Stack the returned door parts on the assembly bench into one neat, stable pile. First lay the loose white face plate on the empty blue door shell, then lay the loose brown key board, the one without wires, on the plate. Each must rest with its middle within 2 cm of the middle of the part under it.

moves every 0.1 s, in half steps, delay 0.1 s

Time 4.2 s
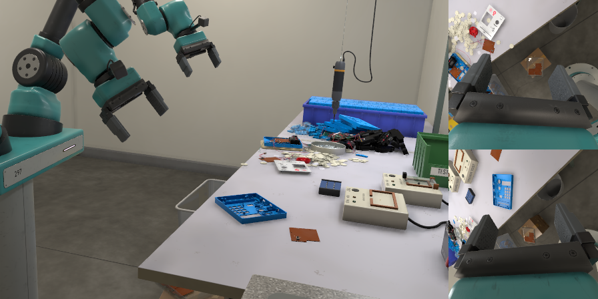C514 R461545479565576489436546438094 L485522600551580468420530448094

hold
R494498498 L508504498500498500500
R484498492 L520512498498494502493
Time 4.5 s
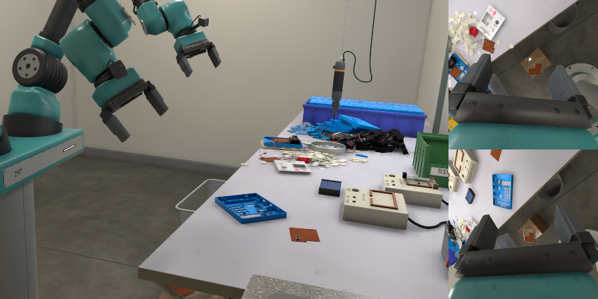C514 R461545479565576489436546438094 L486522600551580468420530448094

R468494484 L536520496498490502500
R452490478 L550526494498486502500
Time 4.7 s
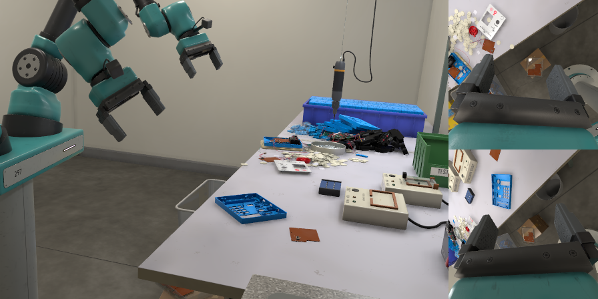C514 R459545478565576489436546438094 L488524600551580468421529445087

R440488472 L564534492496482504492
R430488466 L578542490494476504500
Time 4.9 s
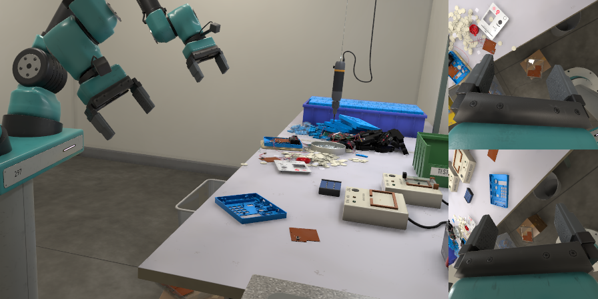C514 R453544475565575489437546438094 L495527599552580471424527441083

R430488466 L586546488492472506492
R438488472 L588546488492470506500
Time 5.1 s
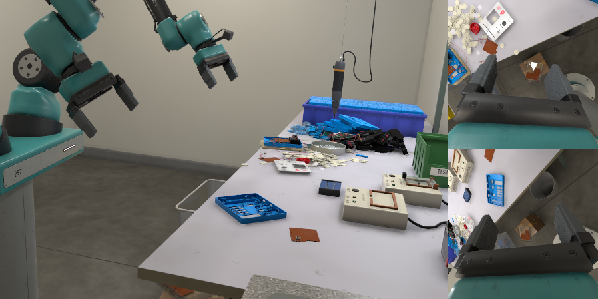C514 R445542471565575489437546438094 L504532598553581474430524433075

R452492476 L588546488492468506491
R466494484 L590548490492466506500
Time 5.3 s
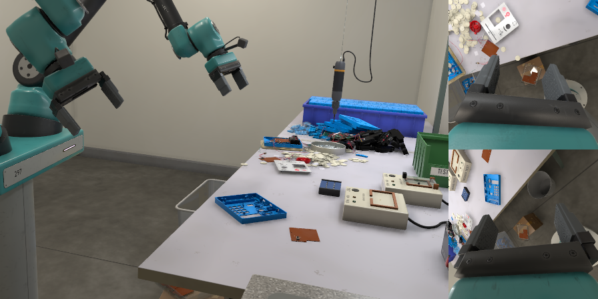C514 R438541468565575489437546438094 L513538596554581478438520425067

R480496490 L588550490492466506493
L586550490494466506500
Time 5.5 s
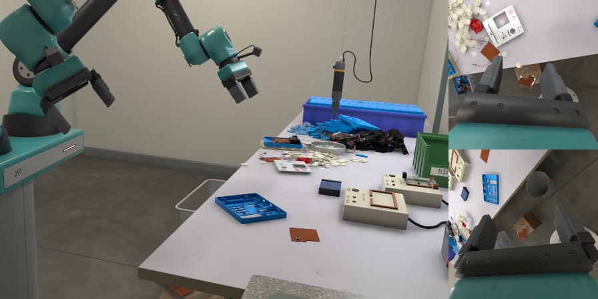C514 R435540466565575489437546438094 L523543595554582482447516417058

L586552490494466506495
L586554488492466506500
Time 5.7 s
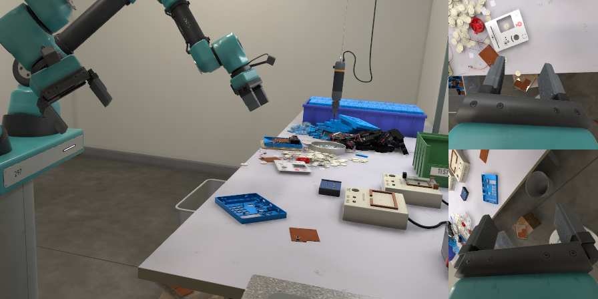C514 R435540466565575489436546438094 L532549594554583487458513410052

L582554488492468506500
R500500500 L582556488494468506500
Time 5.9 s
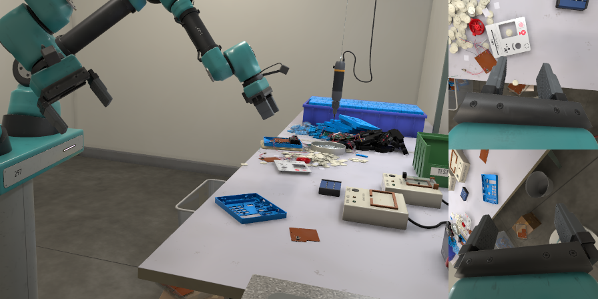C514 R435540466565575489436546438094 L542555593553584490469509405051

L580560490494468506500
L576566490494470506500
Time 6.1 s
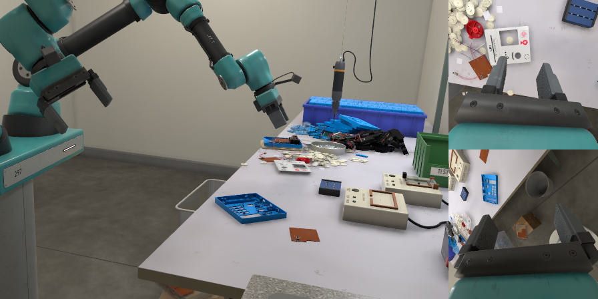C514 R435540466565575489436546438094 L550562592552585495481506402051

L566564492494474506497
L552560492494478504500
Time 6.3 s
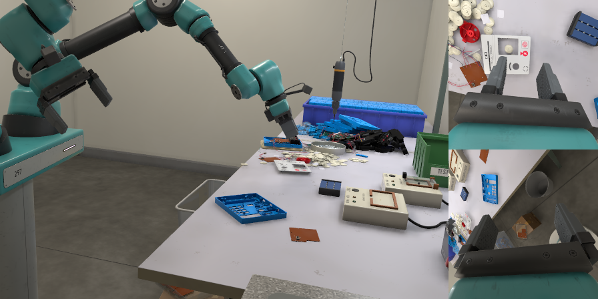C514 R435540466565575489436546438094 L558569591550586498491503400049

L534550494496484502500
L518536496498490502500
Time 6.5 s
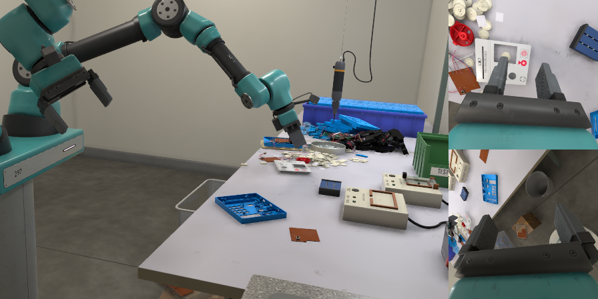C514 R435540466565575489436546438094 L563576591549587500499501400048

L508522498500494500500
L504510500
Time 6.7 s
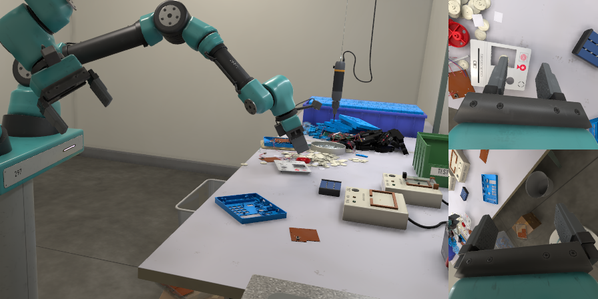C514 R435540466565575489436546438094 L565579590548588501502500400048

hold
hold
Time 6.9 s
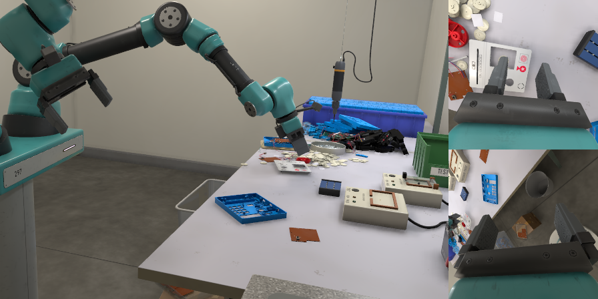C514 R435540466565575489436546438094 L565580590549587502503500400048

hold
L508518498
L516538496
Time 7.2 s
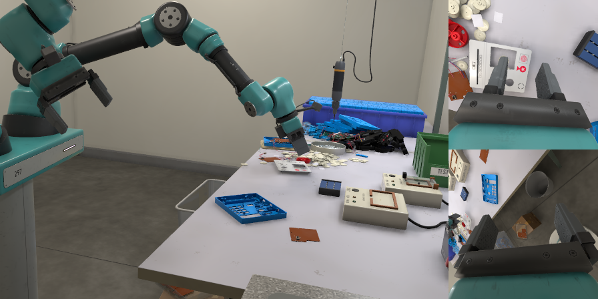C514 R435540466565575489436546438094 L565580590549587502503500400048

L514550496498500502500
L510546498
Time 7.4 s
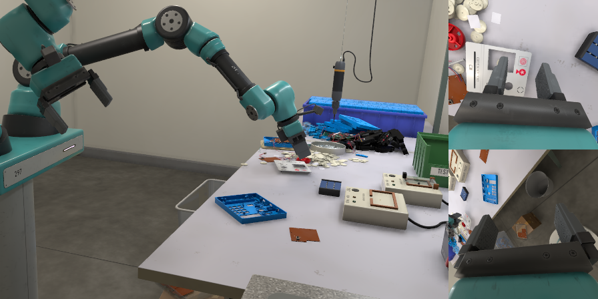C514 R435540466565575489436546438094 L567584590549587501502500400048

L506538498
L502524498
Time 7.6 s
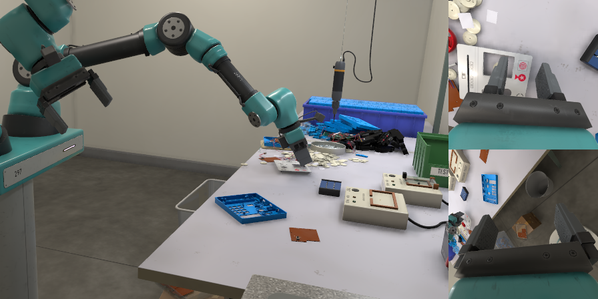C514 R435540466565575489436546438094 L568589590548588501502499400048

L500514500
L500508500
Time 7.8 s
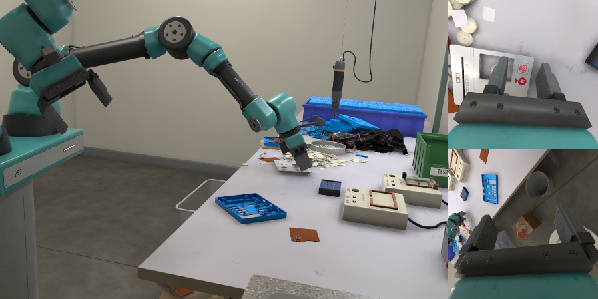C514 R435540466565575489436546438094 L568592590548588501503499400048

hold
hold
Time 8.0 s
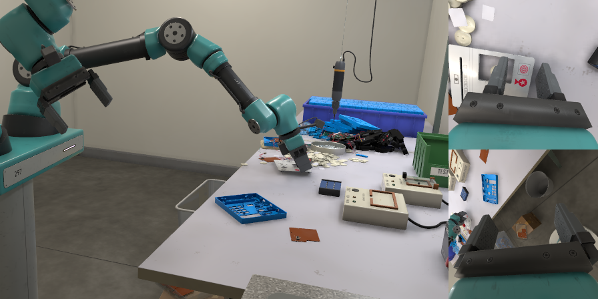C514 R435540466565575489436546438094 L568593590548588501502499400048

L500500500500500500480
hold
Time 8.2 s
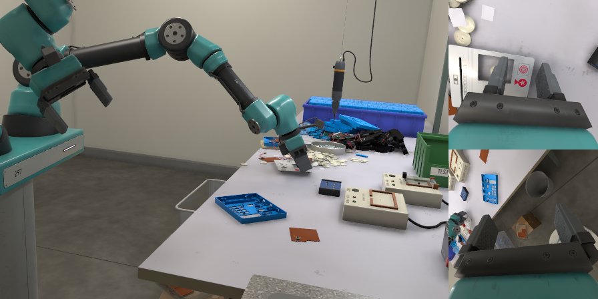C514 R435540466565575489436546438094 L568593590548588501502499400048

hold
hold
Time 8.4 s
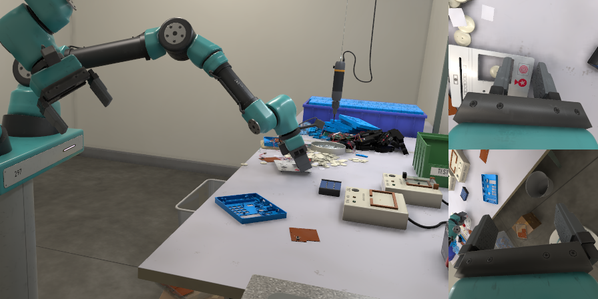C514 R435540466565575489436546438094 L568593590548588501502499400033

hold
hold
L500500500500500500494
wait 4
L498490498
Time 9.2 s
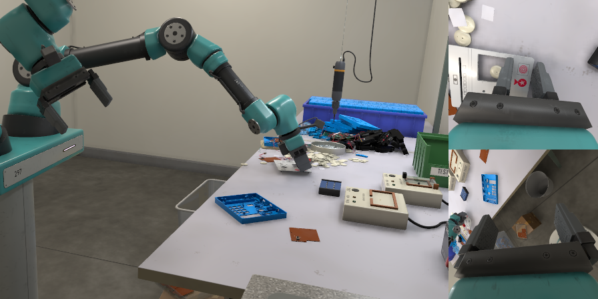C514 R435540466565575489436546438094 L568593590548588501502499400032

L496478494
L492462478500498500500
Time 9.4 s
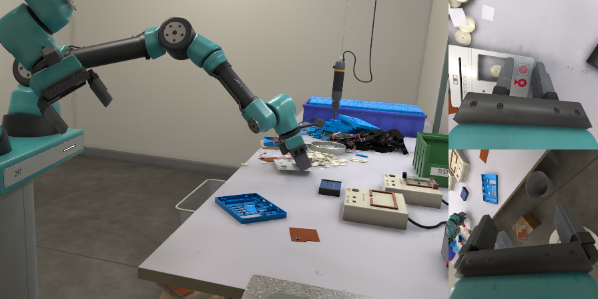C514 R435540466565575489436546438094 L568592589548588501502499400032

L486454460500494500500
L478454440502492500500
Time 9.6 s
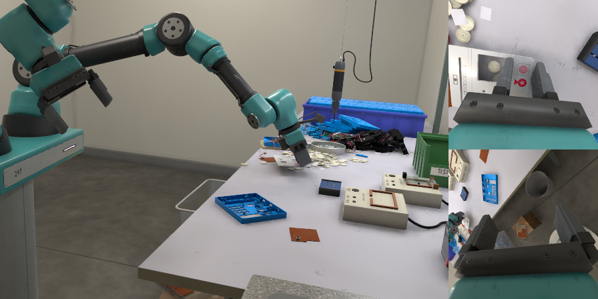C514 R435540466565575489436546438094 L567587586548587501504499400032

L472458424502490500500
L468464414500490500500
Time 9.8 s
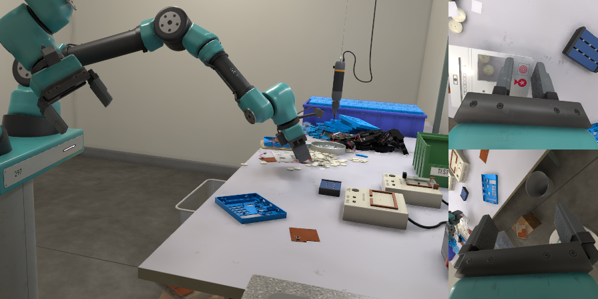C514 R435540466565575489436546438094 L564582579548587503507500400032

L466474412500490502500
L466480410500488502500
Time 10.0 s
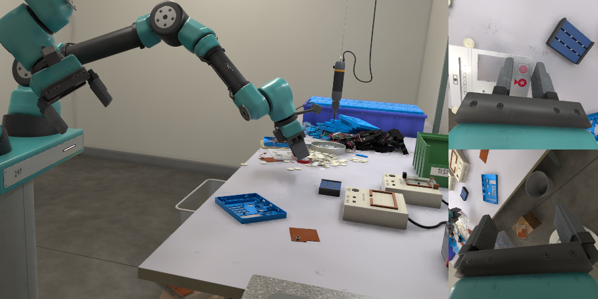C514 R435540466565575489436546438094 L561579569548587505511500401032

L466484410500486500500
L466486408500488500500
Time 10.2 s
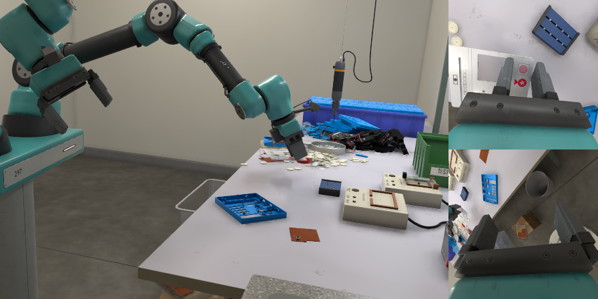C514 R435540466565576489436546438094 L557576559547588508516500401031

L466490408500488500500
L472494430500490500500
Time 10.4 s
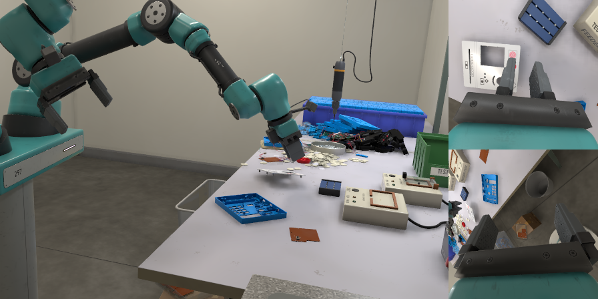C514 R435540466565576489436546438094 L553575549547588510521500402026

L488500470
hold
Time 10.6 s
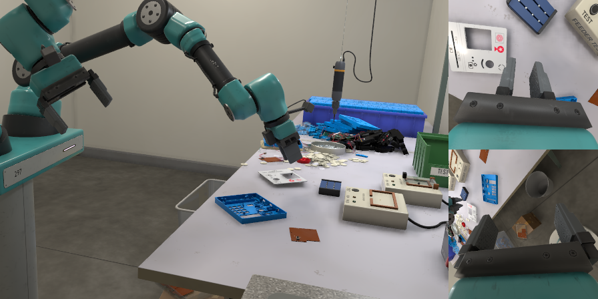C514 R435540466565575489436546438094 L551575542547588511524500403026

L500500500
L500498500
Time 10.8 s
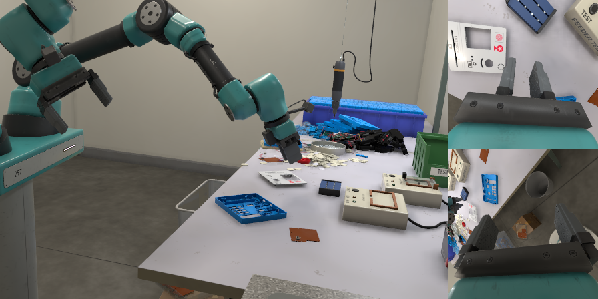C514 R435540466565575489436546438094 L551575542547588511524500403026

L500500510500500500515
L500498532500498500500
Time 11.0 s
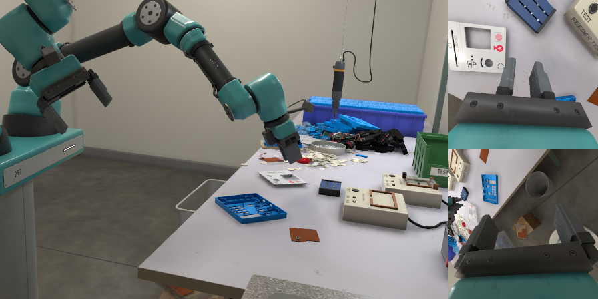C514 R435540466565575489436546438094 L551574542547588511524500403026

L498496558500496502529
L496496582500496504500
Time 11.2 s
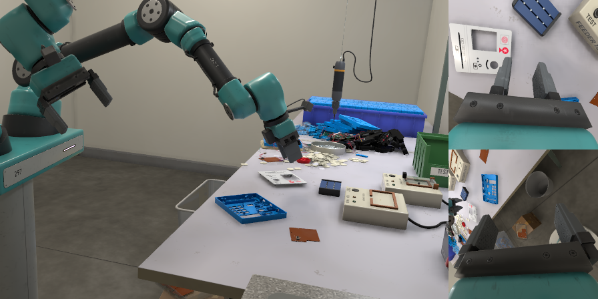C514 R435540466565575489436546438094 L550574547547588512525500403041

L495498596498494504500
L495502602498494504500
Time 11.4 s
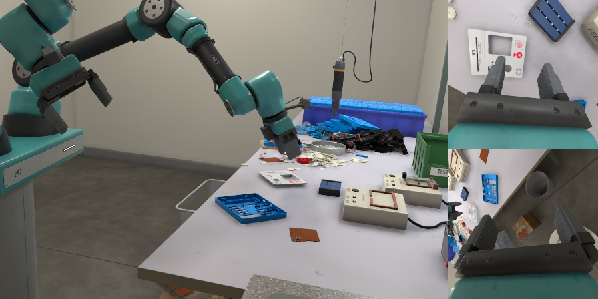C514 R435540466565575489436546438094 L550574557545588512527500404057

L495512596500494504500
L496522582500494504500
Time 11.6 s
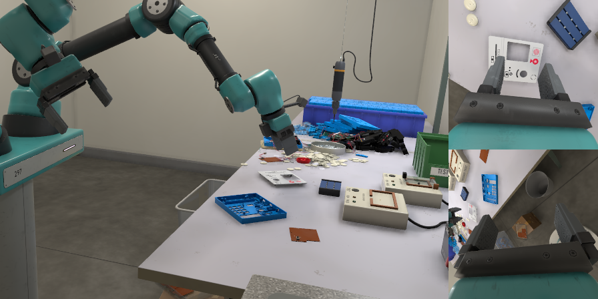C514 R435540466565575489436546438094 L550574568544589513529500404057

L496526560
L498528536500498502500
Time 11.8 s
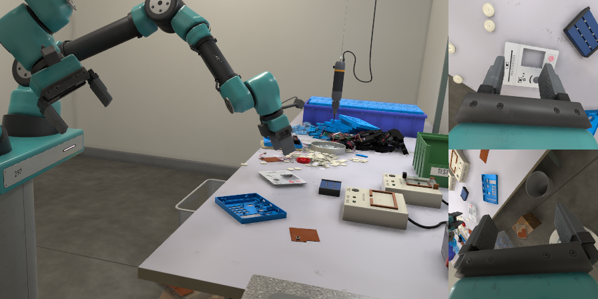C514 R435540466565575489436546438094 L549577576542590514531500405057

L500524516
L500514504
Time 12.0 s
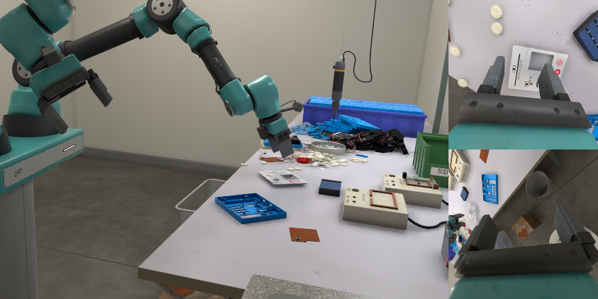C514 R435540466565575489436546438094 L549580579542590514531500405057

hold
hold
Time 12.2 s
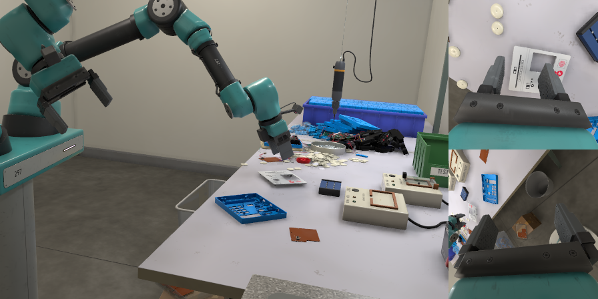C514 R435540466565575489436546438094 L549581580542590514531500405057

L508518502
L516536504500498500500
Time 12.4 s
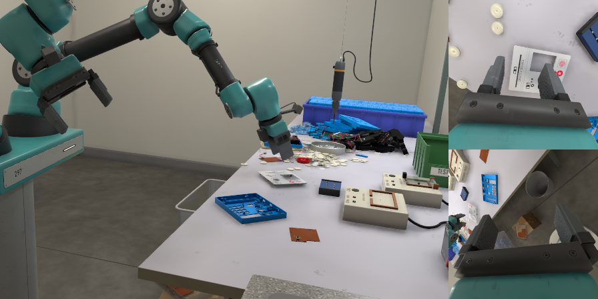C514 R435540466565575489436546438094 L549581580542590514531500405057

L516546504
L510542500
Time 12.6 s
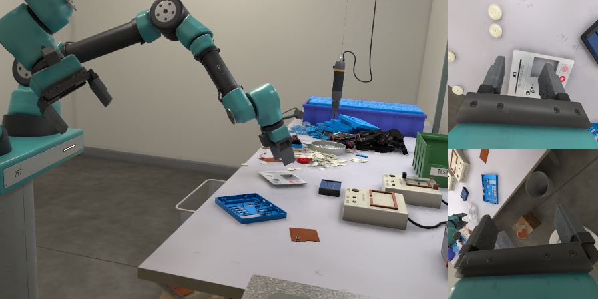C514 R435540466565575489436546438094 L551586580541590514532500405057

L504536500
L502524500
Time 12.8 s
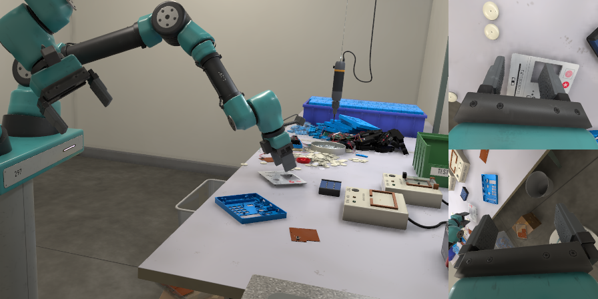C514 R435540466565575489436546438094 L552591580541590514532500405057

L502514502
L500508500
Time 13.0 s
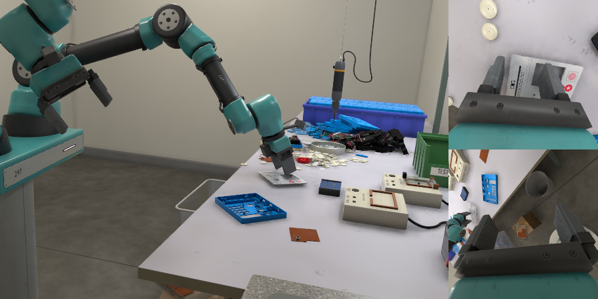C514 R435540466565575489436546438094 L552593580541590514532500405057

hold
hold
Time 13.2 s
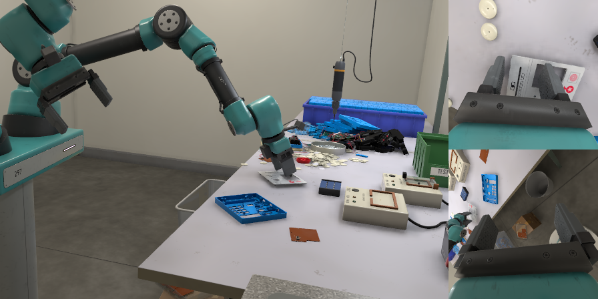C514 R435540466565575489436546438094 L552594580541590514532500405057

L500500500
hold
L500500500500500500480
hold
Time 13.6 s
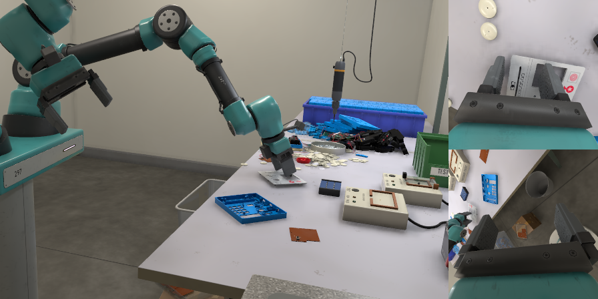C514 R435540466565575489436546438094 L552594580542590514532500405057

hold
hold
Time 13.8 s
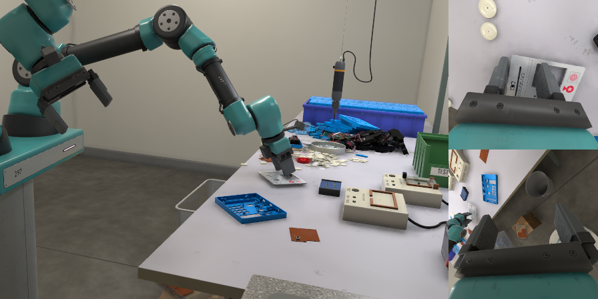C514 R435540466565575489436546438094 L552594580542590514532500405042

hold
L500500500500500500494
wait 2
L500490498
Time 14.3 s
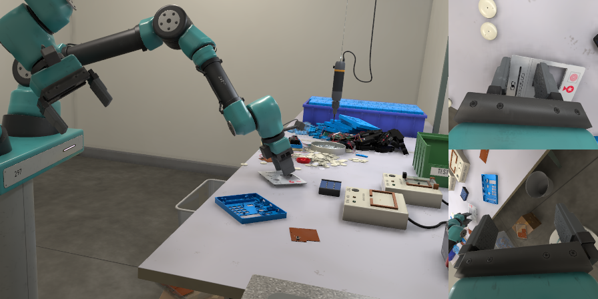C514 R435540466565575489436546438094 L552594580542590514532500405041

L496478494
L490464478
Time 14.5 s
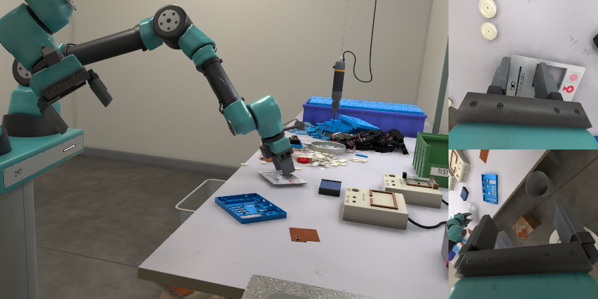C514 R435540466565575489436546438094 L552593580542590514532500405041

L482454460500498500500
L472452440500496500500
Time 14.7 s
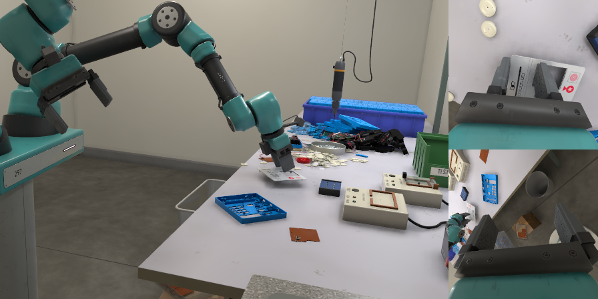C514 R435540466565575489436546438094 L551589578542590514532500405041

L464458424500496500500
L460466414500494500500
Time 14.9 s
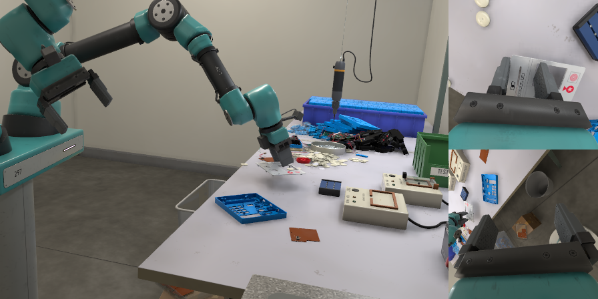C514 R435540466565575489436546438094 L548584572542590515533500406041

L460474410500494502500
L458482408500494502500
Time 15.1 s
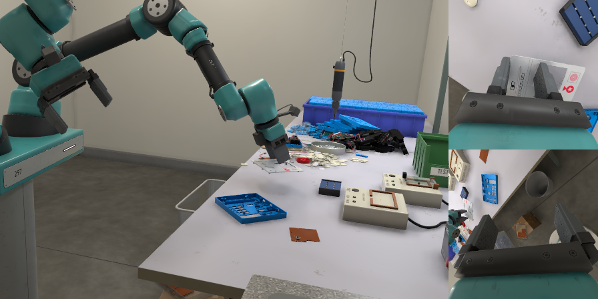C514 R435540466565575489436546438094 L544580562542590516535500406041

L458486410500494500500
L458492410500494500500
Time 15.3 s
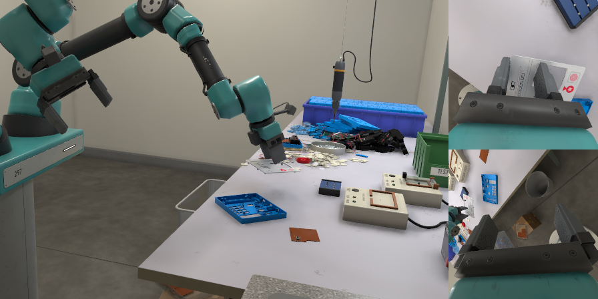C514 R435540466565576489436546438094 L539578552540590517538500407041

L458496408500494500500
L458502408500494500500
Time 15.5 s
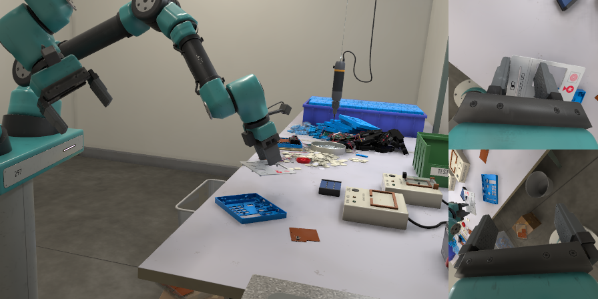C514 R435540466565575489436546438094 L535577542540590517540500408041

L458506410500494500500
L464514422500496500500
